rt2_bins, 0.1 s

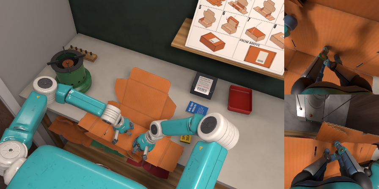R 352 -36 899, -21 39 -89, 60 77 20, 0, tips 0 21 111, 16 0 130, 0 25 130, -18 0 131. L 434 55 882, 27 -20 -94, -76 55 -33, 0, tips 0 -21 112, 18 0 131, 0 -24 129, -18 0 130. Base. Camera -75 -228 1945, 56 23 -80, 39 -92 1

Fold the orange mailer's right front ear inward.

0 128 128 128 128 128 128 255 128 128 128 128 128 128 128 128 128 128 128 128 128 128 128 128 128 128 255 128 128 128 128 128 127 128 128 128 129 128 128 128 128 128
